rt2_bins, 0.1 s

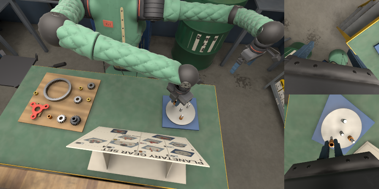R 686 362 73, 0 0 -100, 76 64 0, 16. L 494 704 129, 0 0 -100, 50 -87 0, 110. Camera 1044 203 746, -50 -1 -86, -4 100 2

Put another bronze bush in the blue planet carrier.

0 128 128 122 128 128 128 254 128 128 128 128 128 128 0
